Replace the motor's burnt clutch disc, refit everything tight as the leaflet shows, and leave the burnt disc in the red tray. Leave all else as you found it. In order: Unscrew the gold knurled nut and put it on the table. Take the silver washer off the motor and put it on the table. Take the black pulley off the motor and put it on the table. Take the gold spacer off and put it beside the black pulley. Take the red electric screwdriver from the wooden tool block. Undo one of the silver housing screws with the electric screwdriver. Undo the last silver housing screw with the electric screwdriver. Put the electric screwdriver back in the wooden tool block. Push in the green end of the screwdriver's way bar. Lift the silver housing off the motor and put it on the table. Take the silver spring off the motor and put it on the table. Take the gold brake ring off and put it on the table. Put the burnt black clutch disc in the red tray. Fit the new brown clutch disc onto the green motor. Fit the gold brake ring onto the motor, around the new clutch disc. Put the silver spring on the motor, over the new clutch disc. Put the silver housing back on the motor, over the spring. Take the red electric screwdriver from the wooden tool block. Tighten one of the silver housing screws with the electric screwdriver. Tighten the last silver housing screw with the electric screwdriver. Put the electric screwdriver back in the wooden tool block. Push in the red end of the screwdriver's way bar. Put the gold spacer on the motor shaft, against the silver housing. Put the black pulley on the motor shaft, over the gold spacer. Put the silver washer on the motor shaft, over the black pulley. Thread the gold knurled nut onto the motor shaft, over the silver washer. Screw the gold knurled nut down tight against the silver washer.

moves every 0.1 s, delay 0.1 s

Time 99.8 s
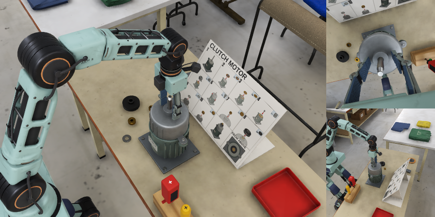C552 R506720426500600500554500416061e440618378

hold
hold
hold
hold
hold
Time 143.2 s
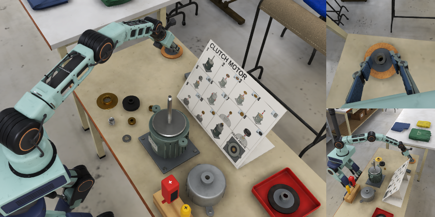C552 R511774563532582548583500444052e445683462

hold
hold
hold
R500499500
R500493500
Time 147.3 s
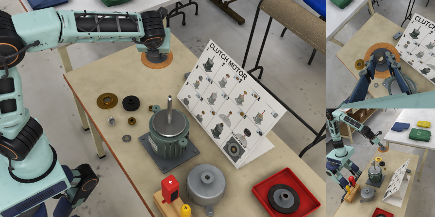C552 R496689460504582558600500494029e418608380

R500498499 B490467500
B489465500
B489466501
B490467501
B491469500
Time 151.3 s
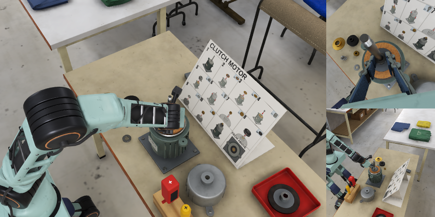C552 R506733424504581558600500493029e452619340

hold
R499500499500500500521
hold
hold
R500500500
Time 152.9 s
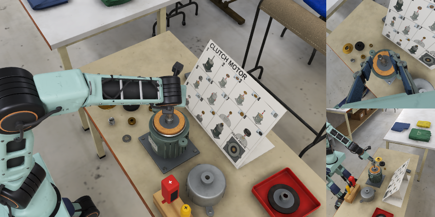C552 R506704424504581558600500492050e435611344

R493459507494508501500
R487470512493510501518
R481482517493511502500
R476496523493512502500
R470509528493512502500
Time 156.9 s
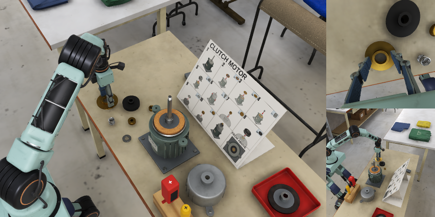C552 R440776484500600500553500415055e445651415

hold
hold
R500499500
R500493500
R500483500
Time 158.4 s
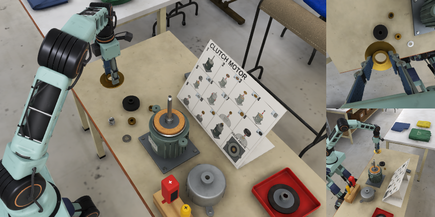C552 R453728473500600500553501415047e444627392

R530461474
R532463473
R534466472
R534468471
R535470470
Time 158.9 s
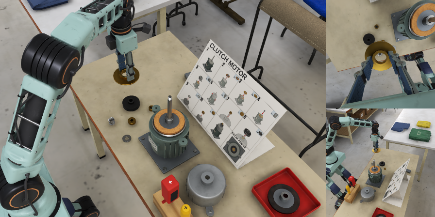C552 R470707458499600500553501415047e442619378

R537473468e502495480
R538476468
R539478467
R539481466
R540485466
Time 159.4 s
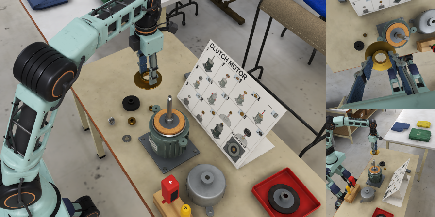C552 R491694440499600500553501415047e443616367

R537492469
R531500474
R519509484
R509519492
R502532498
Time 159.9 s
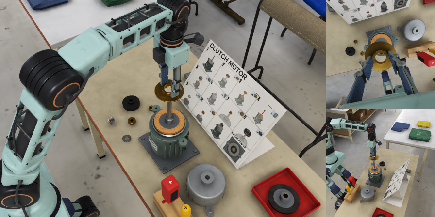C552 R506694426499600500553501415047e446617362

R500542500
R500548500e511506500
R500546500e513507500
R500533500
R499520501
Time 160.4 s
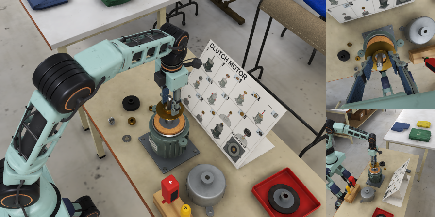C552 R507717426499600500553500415047e451620363

R499508501
hold
hold
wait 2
R500504500
R500509500
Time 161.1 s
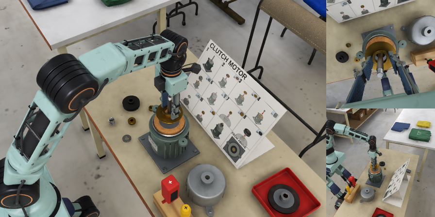C552 R506721426500600500553500415047e453621363

R500513500
R500512500
R500511500
R500508500
R500504500
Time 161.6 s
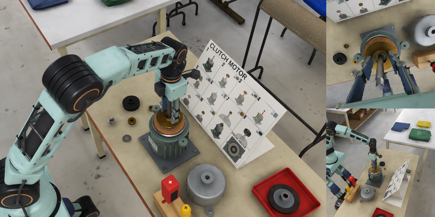C552 R506728426500600500553500415047e455622364

hold
hold
R500501500
R500504500
R500506500
R500506501
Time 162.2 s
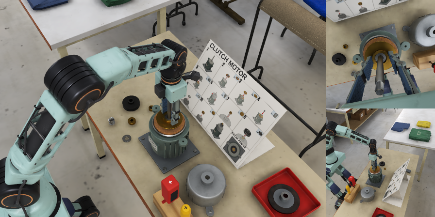C552 R506730426499600500553500415047e456623365

R500506501
R500505500
hold
R499502499
hold
hold
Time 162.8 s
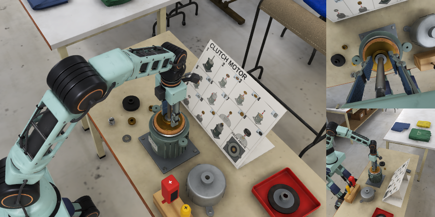C552 R507732427500600500553500415047e457623365

R500503499500500500519
hold
R500502500
hold
hold
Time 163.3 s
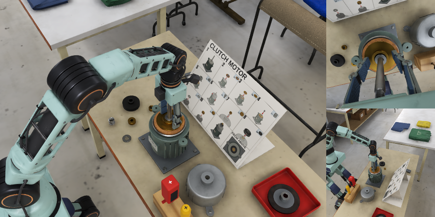C552 R506733426500600500553500415067e457623365

hold
R500496500
R500490500
R500479500
R500466499
R500455500
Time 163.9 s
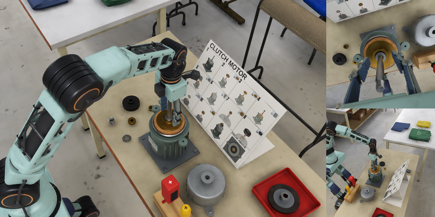C552 R507726426500600500553500415067e455622365

R499451500
R499448500
R499447499e491494495
R496453501
R492462504
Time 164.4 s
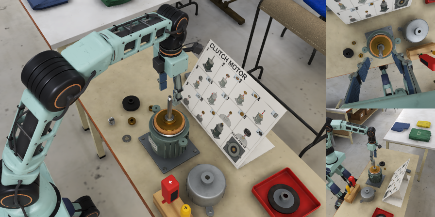C552 R506698426500600500553500415067e447617362

R485473508500500500480
R479489510
R473505513
R468520516
R465530517
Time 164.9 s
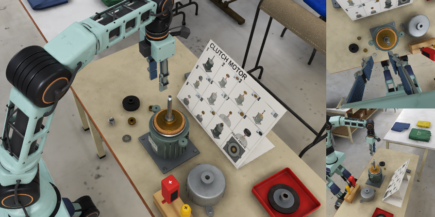C552 R495691432500600501553500415047e441614362

R465536516
R468538515
R469540515500500501500
R470541515
R472541514
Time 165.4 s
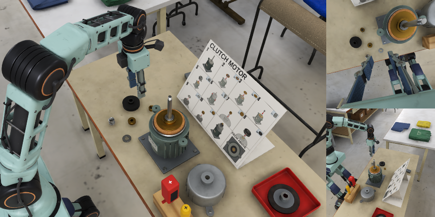C552 R477712441500600500553500415047e439614366

R472542513
R473542512e509509515
R474543512e511511517
R474543512
R474544512
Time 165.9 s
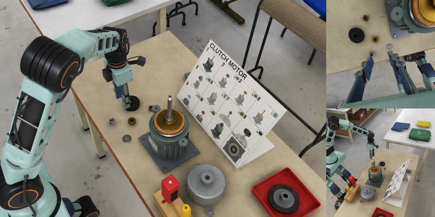C552 R462736448500600500553500415047e443618375

R475544512
R477543511
R480540510
R484533507
R490523504
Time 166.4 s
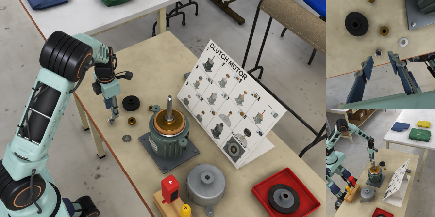C552 R450759454500600500553500415047e446627390

R495512502
hold
R500500500
hold
hold
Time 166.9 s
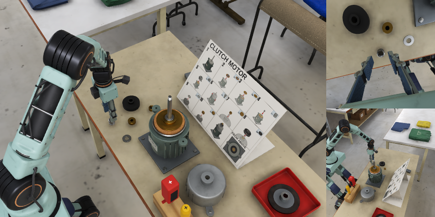C552 R448764455500600500553500415047e446630394

R500504500
R500509500
R500517500
R500522500
R501521500e506512510
R500517500e505510508
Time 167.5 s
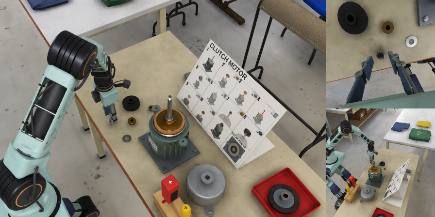C552 R448771455500600500553500415047e448634398

R500511500e502506506
R500508500e501504504
hold
hold
hold
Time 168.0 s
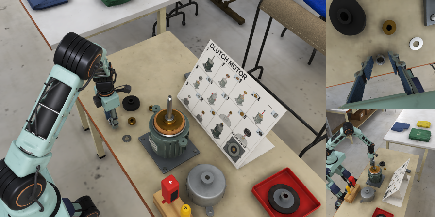C552 R448777455500600500553500415047e449637401

R500500500500500500468
hold
hold
hold
hold
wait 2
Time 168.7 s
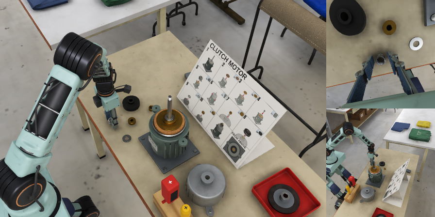C552 R448777455500600500553500415038e449637401

hold
hold
hold
R500496500
R500489500
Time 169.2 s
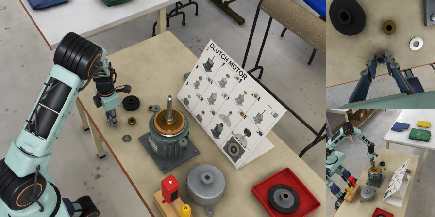C552 R448776455500600500553500415025e449637401

R501477499
R504463497
R508453496
R513449494
R517449492
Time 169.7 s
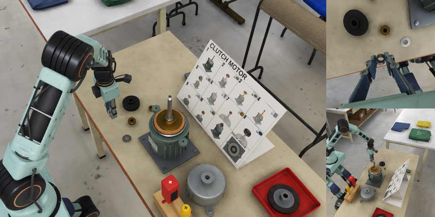C552 R451758453500600501553501415025e447628391

R520450491
R523451490e495484471
R525451488
R527453487
R528454487
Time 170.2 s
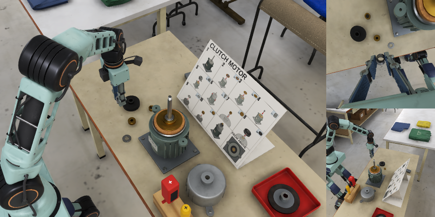C552 R462731448500600501553501415025e442618375

R530456486
R532456485
R534458484
R536461484
R538464483
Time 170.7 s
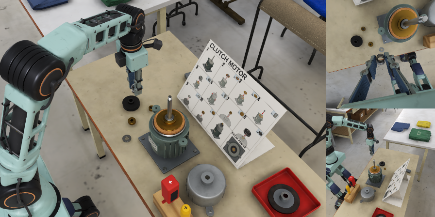C552 R479707439500600501553501415025e438614365

R541467481
R543475480
R544485480
R538495483e518508496
R525503488e514506496
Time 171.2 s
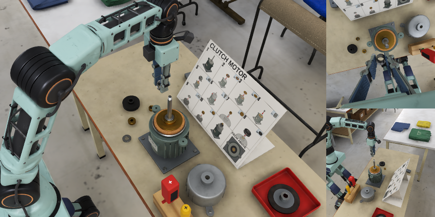C552 R501693429499600500553501415025e443615362

R513504494
R505502498
hold
hold
hold
R500506501
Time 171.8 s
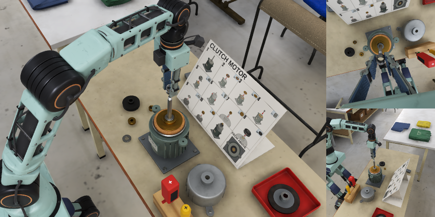C552 R506694426500600500553500415025e447617362

R501513501
R501516501
R500514500
R500512500
R500514500
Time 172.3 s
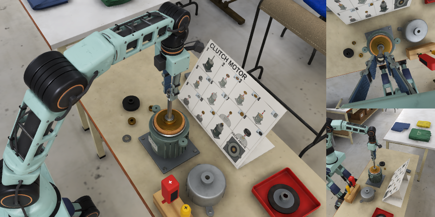C552 R507700426499600500553500415025e448618362

R501522500
R500531500
R500537500
R500540500
R500536500
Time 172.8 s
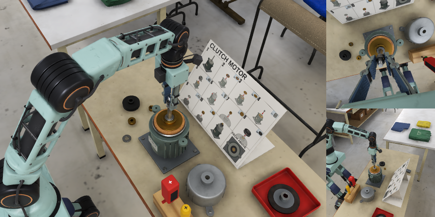C552 R507714426499600500553500415025e451620363

R500527500
R500518500
R500511500
R500506500
hold
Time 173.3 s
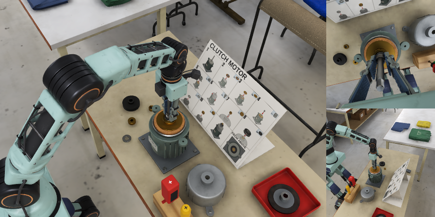C552 R507728426500600500553500415025e455622365

hold
R500501500500500500519
hold
hold
hold
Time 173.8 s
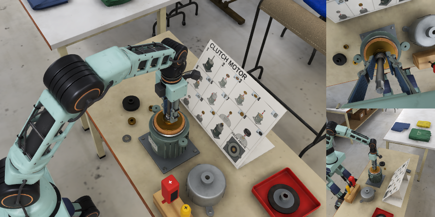C552 R507729426500600500553500415040e455622365

hold
R500500500
R500497500
R500491500
R500479500
R500467500e492494493
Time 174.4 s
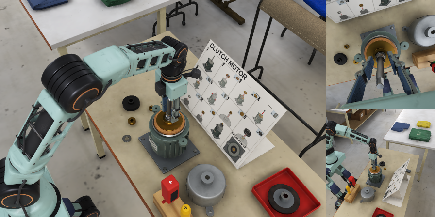C552 R507726426500600500553500415044e455622364

R500457500
R500452499
R500450499500501500500
R502451497500503500500
R505459493499504501520
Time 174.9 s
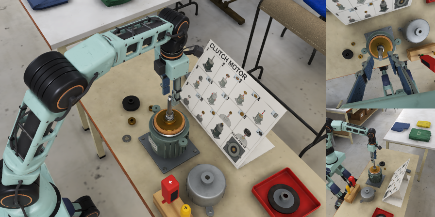C552 R507701426500600501552500415044e448618362

R508471488499505501500
R514486481500507500500
R519500474500508500500
R522514470500507500500
R523525468500507500500
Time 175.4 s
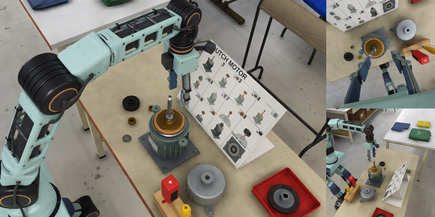C552 R515693414500600501541500409064e447617358

R523531467500506500500
R522535468499506500500
R521538470499506500500e515507489
R520539472500505500500
R519539473500505499500
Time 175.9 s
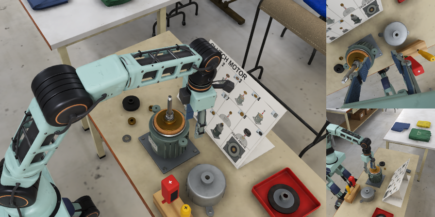C552 R525710399499600500531500405064e452619354

R518539474500505499500
R517541475500505500500
R517542476500506500500
R515542479500506499500
R513539482500506499500
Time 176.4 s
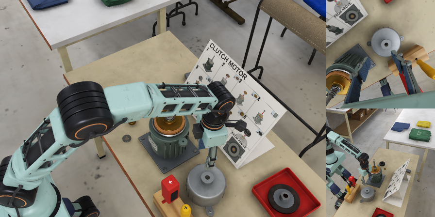C552 R535733385499600500521500402064e462625350

R510533487500506499500
R505523493500505499500
R501512498500503499500
hold
hold
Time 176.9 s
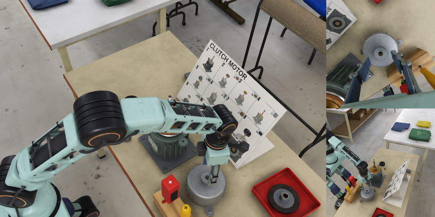C552 R538746380500600500513500401064e469631349

hold
hold
R500507500
R500515500
R500522500
R500523500
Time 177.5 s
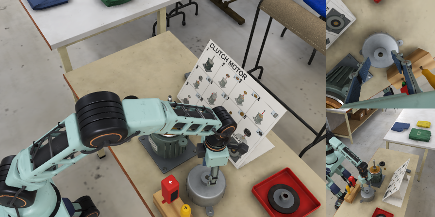C552 R538749380500600500513500401064e470632349

R500519500e509510498
R500512500
R500506500
hold
R500500500
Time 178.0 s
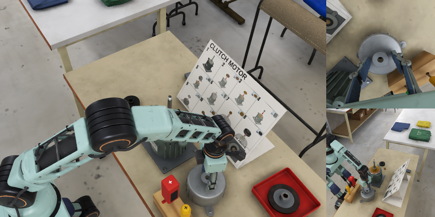C552 R538758380500600500513500401064e474636349

R500500500500500500468
R500500500
hold
hold
hold
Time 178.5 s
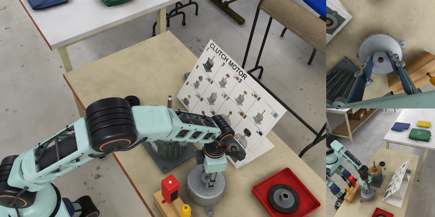C552 R538758380500600500513500401044e474636349

hold
R500499500
R500493500
R500484500
R501467500
